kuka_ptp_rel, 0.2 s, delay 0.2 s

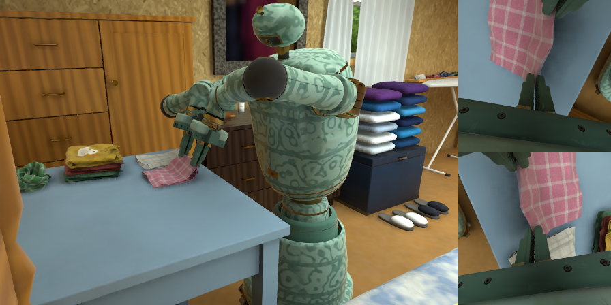R joints 84 34 -70 136 104 -130 46, 454 -98 873, 41 9 -91, 91 0 42, 4. L joints 120 15 -105 123 98 -92 49, 456 2 870, 42 -8 -90, -91 0 -42, 5. Torso joints 192. Base. Camera 852 894 1204, -48 -83 -30, -87 50 -1

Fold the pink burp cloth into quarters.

R: PTP_REL {A1 -0.76, A2 0.16, A3 -1.36, A4 1.48, A5 -0.99, A6 0.04, A7 1.49}
R: GRIP(0.0)
L: PTP_REL {A1 -0.43, A2 -0.68, A3 -0.73, A4 1.41, A5 -0.79, A6 -0.05, A7 2.30}
L: GRIP(6.2)
